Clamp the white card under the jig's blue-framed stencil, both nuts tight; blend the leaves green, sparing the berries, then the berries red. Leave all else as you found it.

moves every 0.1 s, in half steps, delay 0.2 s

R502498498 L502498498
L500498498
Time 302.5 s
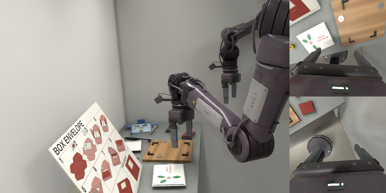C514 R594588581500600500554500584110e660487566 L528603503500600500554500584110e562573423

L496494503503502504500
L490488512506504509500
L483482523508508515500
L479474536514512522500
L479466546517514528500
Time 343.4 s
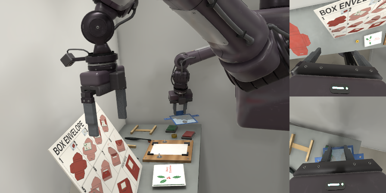C514 R538608608496592538600500510039e607518563 L477552411500600500543500590110e505477343

R496498486500494500500
R489496471500486500500
R476498451500476500500
R463500431500464500500
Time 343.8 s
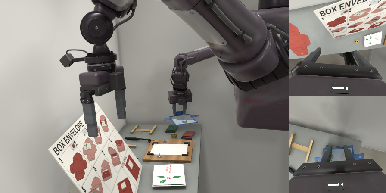C514 R537608607496593538599500512039e607518563 L477552411500600500543500590110e505477343

R449500411500454500500
R441500398500446502500
R438502388500442502500e482498501
R439502386500440500500e472496502
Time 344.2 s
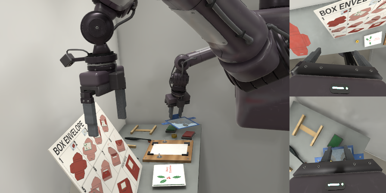C514 R529608593486592536593499537039e608519562 L477552411500600500543500590110e505477343

R440500388500440500500
R442502388500440502500
R442502388500442502500
R444502389500444500500e445504499
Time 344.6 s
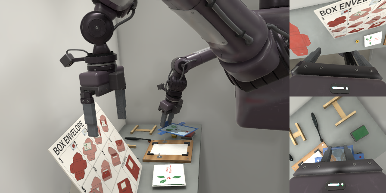C514 R514609565470592525563499578039e602519563 L477552411500600500543500590110e505477343

R452510404498452500500e445500497
R464520425498462500500
R479526457500478500500
R493528483500490500500
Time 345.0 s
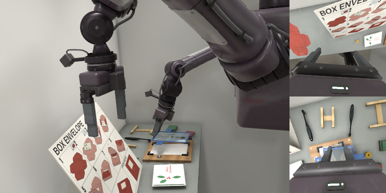C514 R503611545463592512531500595039e594520563 L476552411500600500543500590110e505477343

R502518498
hold
hold
hold
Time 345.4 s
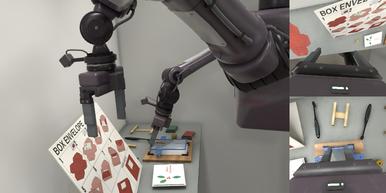C514 R500616539462592508521500598039e589522562 L476552411500600500543500590110e505477343

hold
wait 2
R502498502
hold
hold
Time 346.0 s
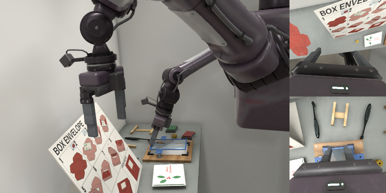C514 R500616540462592508521500598039e589522562 L476552411500600500543500590110e505477343

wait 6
R504504497500502502500
R503512495501504504500
R504516497
R504516499
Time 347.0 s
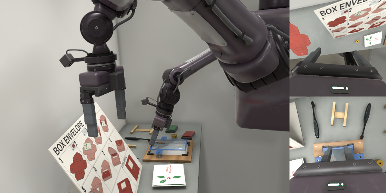C514 R500618540461592509522500597039e590522562 L476552411500600500543500590110e505477343

R502512500
R500506498
R502504498
hold
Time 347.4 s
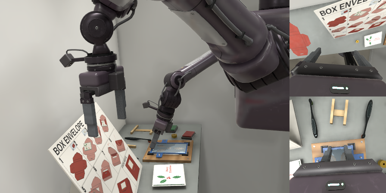C514 R500620540461592509523500597039e590524562 L476552411500600500543500590110e505477343

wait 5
R502498500500500500515
hold
hold
hold
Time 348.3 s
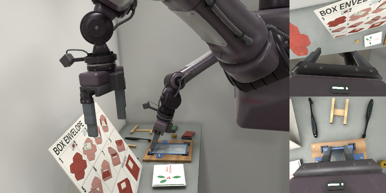C514 R501621540461592509522500597039e590524562 L476552411500600500543500590110e505477343

hold
hold
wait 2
R502486498
R501470496500498500500
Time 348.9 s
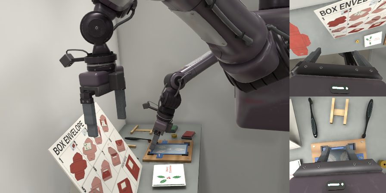C514 R501621540461592509522500597054e590524562 L476552411500600500543500590110e505477343

R501452484500488498500
R502446463499476496500
R503462431501456492500e475480498
R505486402500436488500e454486493
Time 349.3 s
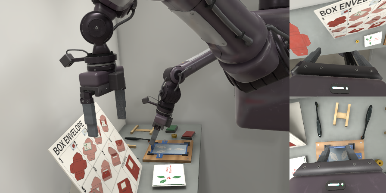C514 R500613537461592506516500599054e591522562 L476552411500600500543500590110e505477343

R505498390502426486500e437492488
R506502386504422485500e422490480
R508500387506422487500
R508500387508422489500
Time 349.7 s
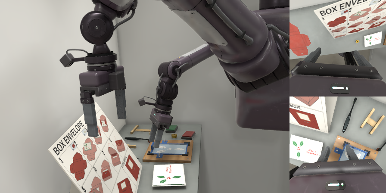C514 R501610513473596489461500592054e578518559 L476552411500600500543500590110e505477343

R509500389510422488500
R507498392511422490500e400486441
R507498394511422492500e402484429
R508500396513422494500e403486414
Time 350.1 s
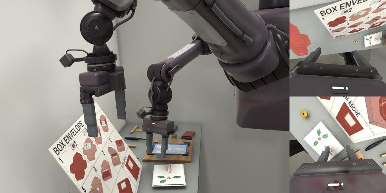C514 R503611491488598484419499559054e563517553 L476552411500600500543500590110e505477343

R506500396514422498500e410484403
R504500396514424500500e418480393
R504500398514426502500e430484388
R505504406512430502500
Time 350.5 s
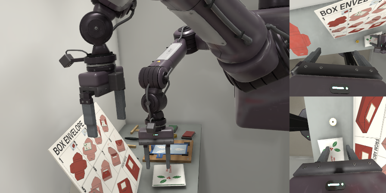C514 R504611468499600491400500503054e542513535 L476552411500600500543500590110e505477343

R503528431509446503500
R501548457505466503500
R503544481502484502500
R503528495
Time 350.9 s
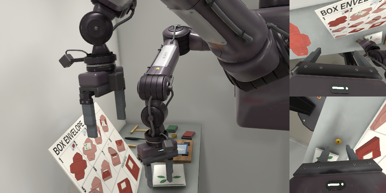C514 R504615449500600500409500458054e530511512 L476552410500600500543500590110e505477343

R502516500
R502508502
hold
R502500500
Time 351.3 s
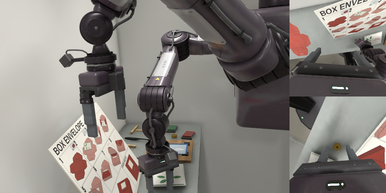C514 R504621448500600500411500454054e528516507 L476552411500600500543500590110e505477343

R502500500
hold
hold
hold
hold
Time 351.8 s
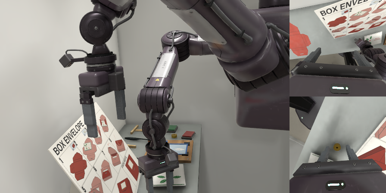C514 R504622448500600500411500454054e528516507 L476552411500600500543500590110e505477343

R504498501
R505498503
hold
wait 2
R504508501
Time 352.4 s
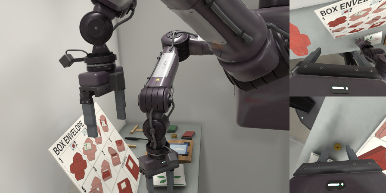C514 R504622448500600500411500454054e528516508 L476552411500600500543500590110e505477343

R505516503
R505518503498500500500
R502514502
R502508502
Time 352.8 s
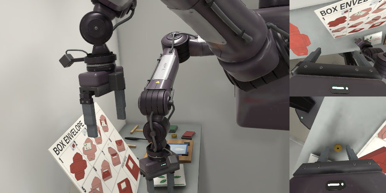C514 R504624448500600500411500454054e528518508 L476552411500600500543500590110e505477343

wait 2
R502498502500500500460
R502498502500500500460
R502500502500500500460
hold
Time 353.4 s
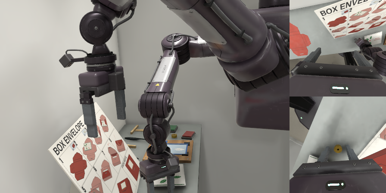C514 R504626449500600500411500454054e529518508 L476552411500600500543500590110e505477343

R504498499500500500460
hold
R502498500
hold
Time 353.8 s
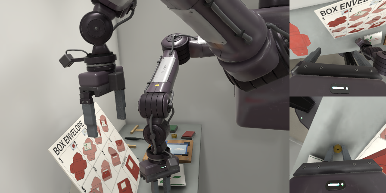C514 R504626449500600500411500454026e528519508 L476552411500600500543500590110e505477343

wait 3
R502486502
R502468502
R503444508500496500500
R503428520500488500500e510444525
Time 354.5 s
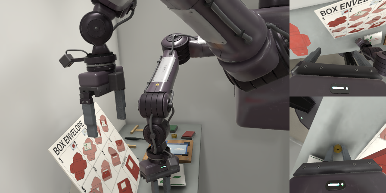C514 R504625449500600500411500454026e529518508 L476552411500600500543500590110e505477343

R505442556500466500500
R506468590500442500500
R507488610500430500500
R506496616500428500500
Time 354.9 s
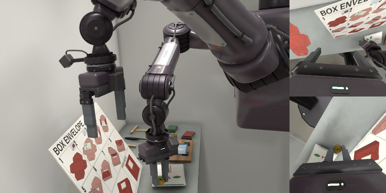C514 R505612457500600500421500438026e533505519 L476552411500600500543500590110e505477343

R506498616500426500500
R506498614502426500500e547464551
R506498614502426500500e548472549
R506498614500426500500e556502562
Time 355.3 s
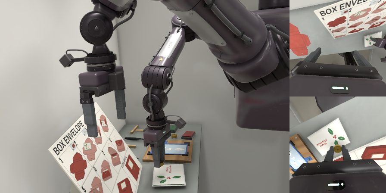C514 R505611479500600499459499409026e541499530 L476552411500600500543500590110e505477343

R506500614500426500500e561524567
R507504608500430500500e555530556
R506516586500444500500e538532538
R504526562502458500500e522538525
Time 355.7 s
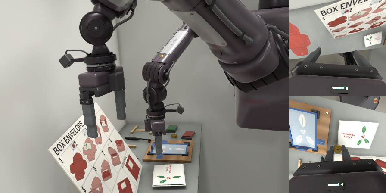C514 R506611505500600500514500401026e554498543 L476552411500600500543500590110e505477343

R503530532502476500500e508538513
R504528510
R502516500
hold
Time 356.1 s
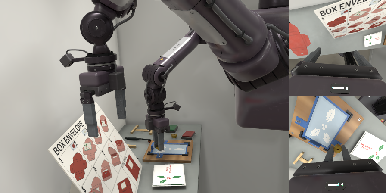C514 R506616519500600500545500411026e561506550 L477552411500600500543500590110e505477343

hold
hold
hold
hold
R500498498
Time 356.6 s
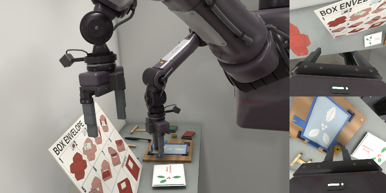C514 R506618519500600500545500411026e560507550 L476552411500600500543500590110e505477343

hold
hold
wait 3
R504500499500498500500
hold
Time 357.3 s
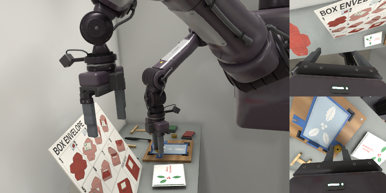C514 R506618519500600500545500411026e560507550 L476552411500600500543500590110e505477343

R502498500
R502500500
R502504500
R502506500
R502506500
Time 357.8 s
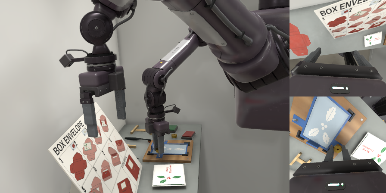C514 R506618519500600500546500411026e560507550 L476552411500600500543500590110e505477343

R502504500
hold
hold
R502504500
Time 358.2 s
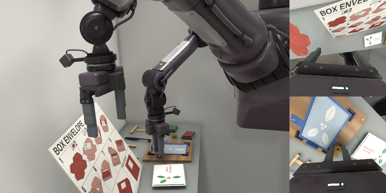C514 R506620519500600500546500411026e559508550 L476552411500600500543500590110e505477343

R502510500
hold
hold
hold
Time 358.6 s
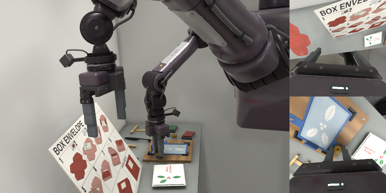C514 R506621519500600500546500411026e559509550 L476552411500600500543500590110e505477343

hold
R504498499500544500500
R504498499500588500500
R504498499500602500500
R504498499500604502500
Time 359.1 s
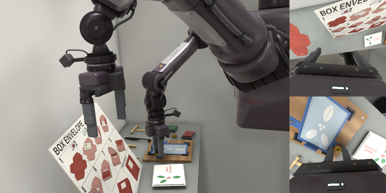C514 R506622519500600500524500403026e560512551 L476552411500600500543500590110e505477343

R504498497500604502500e507520505
R504498497500604500500
R504498497500604500500
R504498497500602502500
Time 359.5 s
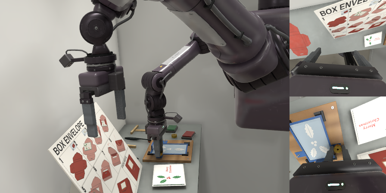C514 R506622519500600500457500410026e562515552 L476552411500600500543500590110e505477343

R504498497500602500500
R502498498500604500500e504516501
R501498496500604502500
R501498496500602500500
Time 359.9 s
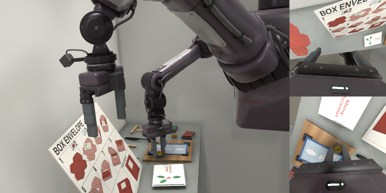C514 R506622519500600500403500476026e564521553 L476552411500600500543500590110e505477343

R501498496500602502500
R501498496500604502500e500516498
R501498496500604502500
R499498496500604502500
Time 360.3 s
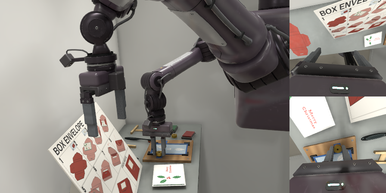C514 R506622519500600500410500543026e565525553 L476552411500600500543500590110e505477343

R500498498500604502500e497512496
R500498498500604502500e493496497
R500498498500602502500
R500498498500602502500
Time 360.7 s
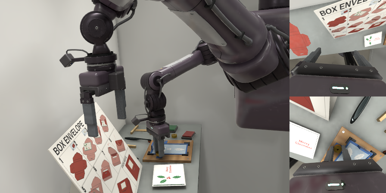C514 R506622519500600500468500595026e566528553 L477552411500600500543500590110e505477343

R500498498500604502500e502514498
R500498498500596502500
R500498498500560502500
hold
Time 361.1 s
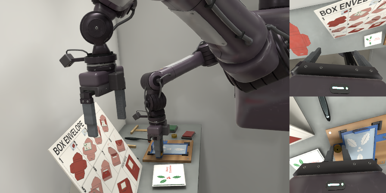C514 R506622519500600499544500590026e567529554 L476552411500600500543500590110e505477343

hold
hold
R500498498502500500510
R500498498502500500508
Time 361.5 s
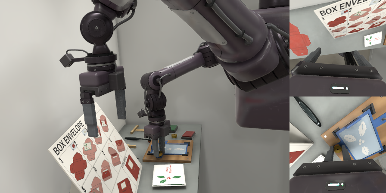C514 R506622519500600499567500575026e567530553 L477552411500600500543500590110e505477343

hold
hold
hold
hold
